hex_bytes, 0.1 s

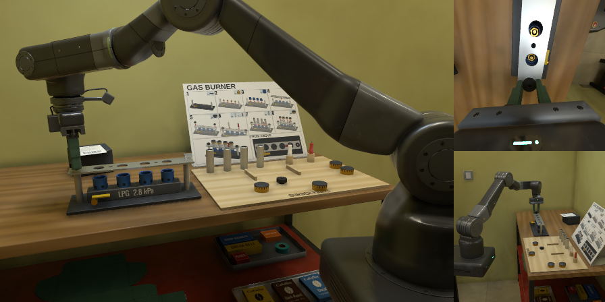R -356 215 774, 0 100 0, 49 0 -87, 27. Base. Camera 325, 0 24 97, 100 1 0

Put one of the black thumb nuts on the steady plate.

7FF7FA8017F4801A3CD6F800800800
